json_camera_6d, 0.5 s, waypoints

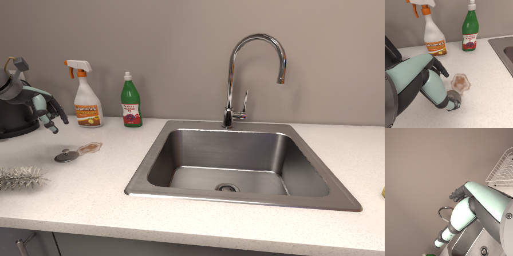R 285 -208 163, -63 -27 73, 78 -23 58, 96, tips 15 -12 123, 21 106 124, 4 106 125, -13 107 122. L -384 -11 611, 41 83 37, 18 33 -93, 42, tips 15 -8 124, 15 -86 125, 6 -44 75, -10 -40 66. Camera 1244, 0 -93 -38
{"right": {"position": [0.285, -0.208, 0.163], "rotation": [-0.014, -0.935, -0.353, 0.778, -0.232, 0.584], "gripper": 0.096, "thumb": [0.015, -0.012, 0.123], "index": [0.021, 0.106, 0.124], "middle": [0.004, 0.106, 0.125], "ring": [-0.013, 0.107, 0.122]}, "left": {"position": [-0.384, -0.011, 0.611], "rotation": [0.896, -0.445, 0.017, 0.179, 0.326, -0.928], "gripper": 0.042, "thumb": [0.015, -0.008, 0.124], "index": [0.015, -0.086, 0.125], "middle": [0.006, -0.044, 0.075], "ring": [-0.010, -0.040, 0.066]}}

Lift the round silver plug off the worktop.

{"right": {"position": [0.286, -0.208, 0.163], "rotation": [-0.014, -0.935, -0.354, 0.778, -0.232, 0.584], "gripper": 0.096, "thumb": [0.015, -0.012, 0.123], "index": [0.021, 0.106, 0.124], "middle": [0.004, 0.106, 0.125], "ring": [-0.013, 0.107, 0.122]}, "left": {"position": [-0.427, -0.010, 0.613], "rotation": [0.936, -0.351, 0.039, 0.175, 0.366, -0.914], "gripper": 0.043, "thumb": [0.015, -0.008, 0.124], "index": [0.015, -0.086, 0.125], "middle": [0.006, -0.044, 0.075], "ring": [-0.010, -0.040, 0.067]}}
